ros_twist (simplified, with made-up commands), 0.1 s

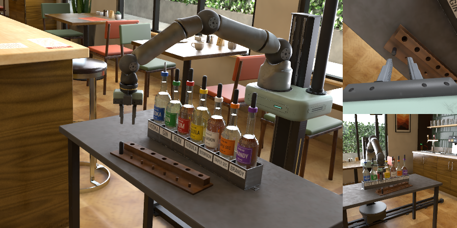R 710 -153 146, 0 0 -100, -79 61 0, 34. Base. Camera 1641 1233 749, -60 -73 -32, -78 62 6

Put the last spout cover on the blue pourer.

twist: {linear: {x: 0.054, y: -0.009, z: -0.086}, angular: {x: 0.00, y: 0.00, z: 0.00}}
gripper: {position: 0.034}
cmd_vel: {linear: {x: 0.000, y: 0.000}, angular: {z: 0.00}}
